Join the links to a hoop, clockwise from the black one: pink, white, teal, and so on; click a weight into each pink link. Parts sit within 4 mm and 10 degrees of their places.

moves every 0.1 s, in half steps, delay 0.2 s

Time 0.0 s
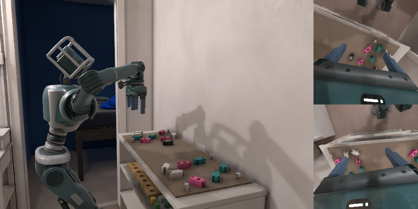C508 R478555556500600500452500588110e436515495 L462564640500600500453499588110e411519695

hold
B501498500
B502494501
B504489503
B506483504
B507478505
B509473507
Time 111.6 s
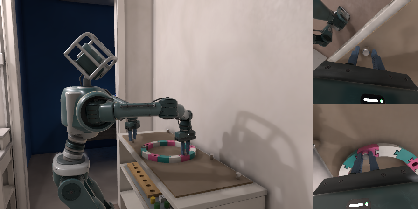C508 R541620581501600500412500452019e514544514 L460622661499600500553500585036e400549703

hold
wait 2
R500518500
R500508500
R500500500
R500494500
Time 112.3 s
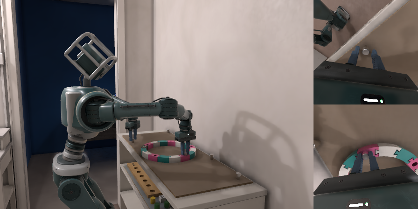C508 R541620581501600500412500452019e514544514 L460622661499600500553500585036e401549703

hold
hold
R500498500
hold
hold
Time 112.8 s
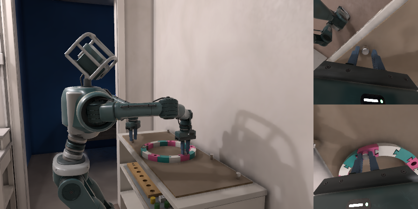C508 R541619581500600500412500452019e514543514 L461622661499600500553500585036e401549703

R500502500
R500506500
hold
R500502500500500500517 L500500500500500500474
hold
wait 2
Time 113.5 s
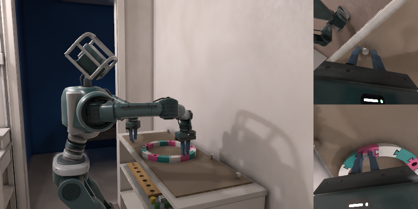C508 R541620581500600500412500452023e514543514 L461622661499600500553500585032e401549703

hold
hold
L500498500
R500492500 L500484500
R500482500 L500466500
R500470500 L500448500
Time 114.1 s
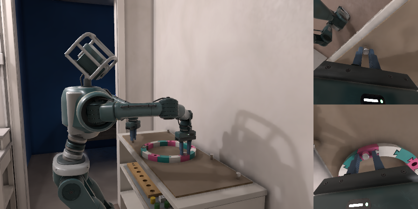C508 R541620581500600500412500452036e514543514 L461622661499600500553500585019e401549703

R502466500500502500500 L501440496e496476499
R516472502504514501500 L512450484
R534482502505528503500 L525466471500500500500
R563492504509548504500 L544484451
R582498509514566503500 L561494432
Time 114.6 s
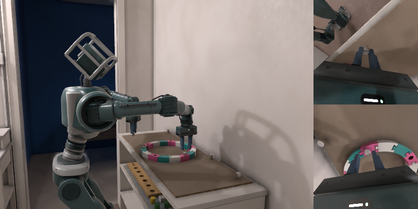C508 R543612581500600501409500458036e514540513 L462609659499600500553500585019e401545703

R599502508518578500500 L570502420
R605504510519582498500 L573508416e617494457
R601506507517578498500 L567514421e603498454
R587508507513566495500 L558518433e584502454
R563508504510548494500 L542516452
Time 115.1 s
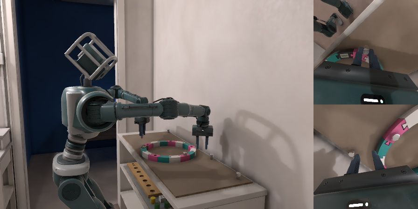C508 R567612583504599515402500522036e514545520 L479609640499600500553500585019e427542696

R538504503505530495500 L526508469
R518500502503514497500 L511502486
hold
R500500500
R500500498500500500500
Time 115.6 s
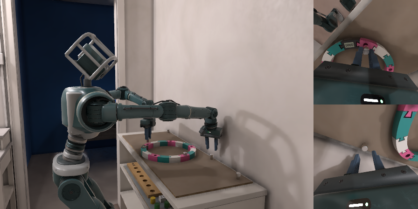C508 R579614584512598519415501552036e514549528 L487611630499600500553500585019e441543688

hold
R500500500
L498498500
L496498499
hold
hold
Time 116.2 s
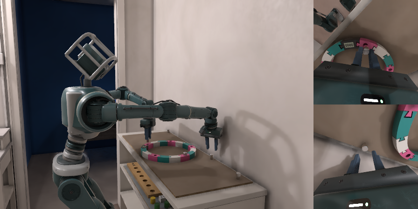C508 R579614584512598519415501552036e514549528 L487611630500600500553500585019e441543688

hold
L502510500
R500502500 L502518498
R500510500 L500522498
R500520500 L500520498
R500526500 L500522500
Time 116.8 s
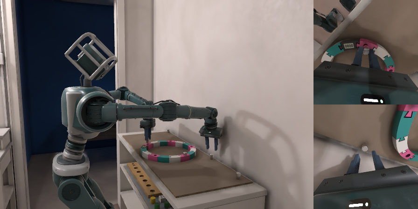C508 R579614584512598519415501552036e514549528 L487613630499600500553500585019e441544688

R500528500 L500522500
R500526500 L500522500
R500524500 L500524500
R500518500 L500526500
R502512500 L500532500
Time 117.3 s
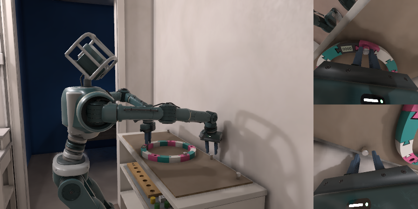C508 R579620584512598519414501552036e513552529 L487618630500600500553500585019e441547688

R502508500
L500528502
hold
R503502503
R503502503
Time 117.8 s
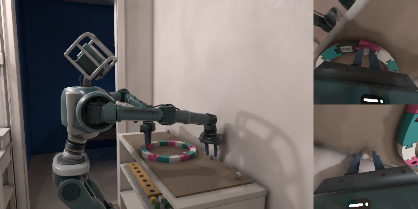C508 R579622583512597519414501552036e513554529 L487619630500600500553500585019e442548688

hold
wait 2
R504504501
hold
R503504503
hold
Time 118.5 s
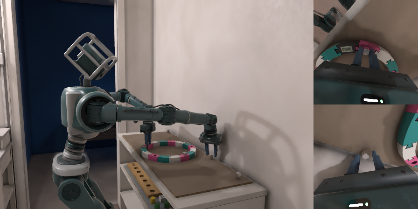C508 R579623583512597519414501552036e513554530 L487619630500600500553500585019e442548688

hold
hold
L500518502
L500508502
L500502502
L500496502
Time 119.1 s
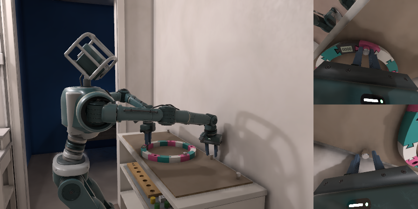C508 R579623584512598519414501552036e513554530 L487619630500600500553500585019e442548688

L500494500
hold
hold
hold
L500502500
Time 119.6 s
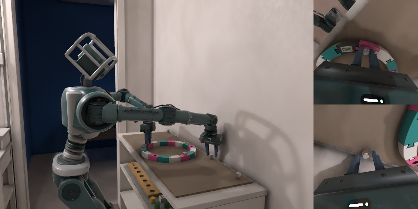C508 R579623584512598519414501552036e513554530 L487619630500600500553500585019e442548688

L500506500
hold
R500500500500500500474 L500502500500500500517
hold
hold
hold
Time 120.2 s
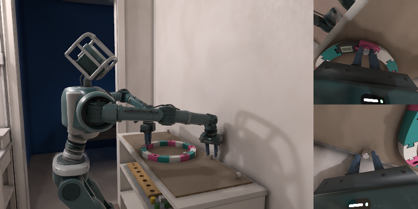C508 R579623584512598519414501552029e513554530 L487619630500600500553500585024e442548688

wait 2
R500498500 L500498500
R500484500 L500492500
R500464500 L500482500
R498444500 L498472500
R494434501500498500500 L499468504500498500500
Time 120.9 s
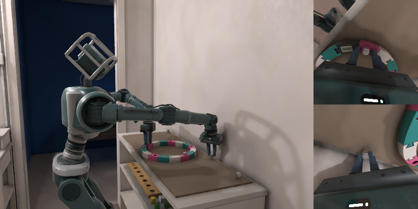C508 R579622584512598518415501552019e513553530 L487619630500600500553500585036e442548688

R484446498500492500500 L508474520498494498500e486480509
R469464499500482500500 L516482538497488495500
R447484498500470500500e502474447 L526492565495480493500
R427494498500458500500 L537498590494472490500
R407500495500448500500 L544500613495466487500
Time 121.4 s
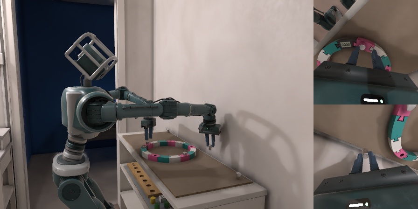C508 R576608584511598519411501546019e514545524 L489612634501600499549500587036e438544690

R396500497500442502500 L551500627495462485500
R392500496500440502500 L552500633498460483500
R392500496500440502500 L552500633498460483500
R392502496500438500500 L554500633498460483500
R390502495500438500500 L553500635500458484500e491506502
